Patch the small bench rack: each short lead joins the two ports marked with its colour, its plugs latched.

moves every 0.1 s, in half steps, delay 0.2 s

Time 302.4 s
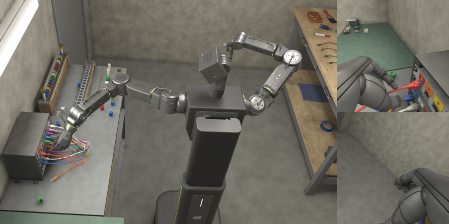C546 R617807678500600500497500600080t513490603i518589604m503590605r489590602l476588586e681762611 L391848518436577495491500600006t512474605i513448606m506463558r492466553l482466547e467811600

L542564430514462505500i501507500
L537596440512468505500t500494499i501507499
L530614452510474503500i501504499
L526622461510480503500t501496499i501504499m500500499r500500498l500500499
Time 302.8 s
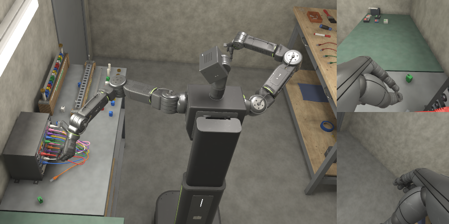C546 R617807678500600500497500600080t513490603i518589604m503590605r489590602l476588586e681762611 L399853505436575487467489594000t512468605i514454606m506463562r492466556l482467550e464810594

L522622469508484502500m500500498l500500498
L517612479506488502500i500503499r500500497
L508596494t500497499m500500498l500500498
L495570514i500503499
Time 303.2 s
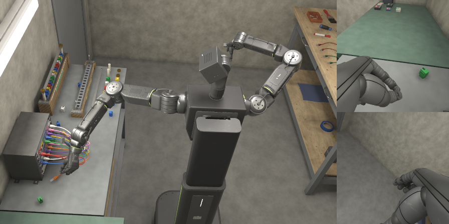C546 R617807678500600500497500600080t513490603i518589604m503590605r489590602l476588586e681762611 L403873498436575483457483589000t513466605i514456606m506463561r492466554l482467549e461814587

L484546535
L478526547
L479514549
L484506535
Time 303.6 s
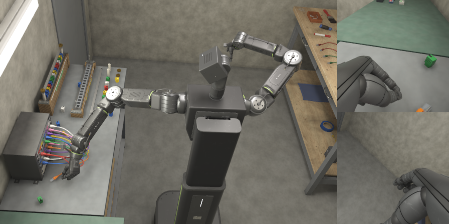C546 R617807678500600500497500600080t513490603i518589604m503590605r489590602l476588586e681762611 L401884501436575482455482588000t512466604i514456606m506463559r492466553l482467548e461820584

hold
hold
hold
hold
